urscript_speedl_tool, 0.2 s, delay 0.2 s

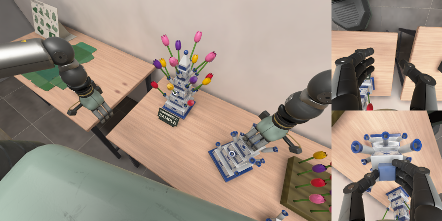R 358 541 226, -2 100 -1, -91 -2 -42, 33, tips 0 -24 144, 23 20 146, 0 26 147, -23 25 146. L -297 552 362, 0 100 1, -81 -1 59, 55, tips 0 38 145, 23 -36 147, 0 -36 147, -23 -36 147. Base. Head 19 55. Camera 828, 0 83 57, 100 0 0

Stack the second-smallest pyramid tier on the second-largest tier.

speedl(in_tool([0.000, 0.000, 0.000, 0.00, 0.00, 0.00]), a=5) # right
rq_move(187) # right
set_thumb([0.000, -0.046, 0.010]) # right
set_index([0.000, 0.011, 0.001]) # right
set_middle([0.000, 0.041, 0.010]) # right
set_ring([0.000, 0.036, 0.010]) # right
speedl(in_tool([0.000, 0.000, 0.000, 0.00, 0.00, 0.00]), a=5) # left
rq_move(141) # left
set_thumb([0.000, 0.000, 0.000]) # left
set_index([0.000, 0.000, 0.000]) # left
set_middle([0.000, 0.000, 0.000]) # left
set_ring([0.000, 0.000, 0.000]) # left
set_base([0.000, 0.000, 0.00])
set_head([0.00, 0.00])
